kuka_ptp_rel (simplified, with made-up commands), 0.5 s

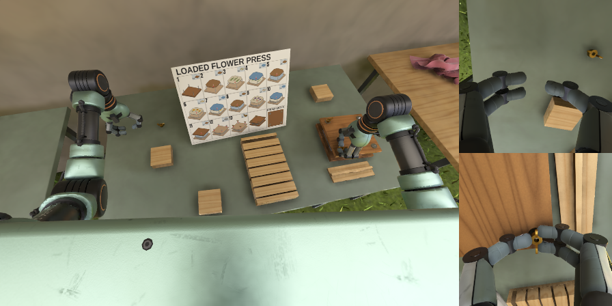R joints 3 43 101 43 -101 -172, 429 -436 61, 0 0 -100, -100 1 0, 5, tips 0 -13 129, 12 10 130, -12 9 130. L joints 25 21 83 20 -109 108, 534 376 73, 0 0 -100, 35 -94 0, 24, tips 0 21 130, 12 -20 131, -12 -20 131. Torso joints 742. Base. Camera 116 -2 683, 45 -1 -89, -3 -100 0

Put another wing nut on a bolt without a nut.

R: PTP_REL {A1 -0.14, A2 0.29, A3 0.10, A4 0.31, A5 0.30, A6 41.79}
R: GRIP(0.0)
L: PTP_REL {A1 0.02, A2 0.01, A3 -0.06, A4 0.02, A5 0.03, A6 -0.02}
L: GRIP(23.6)
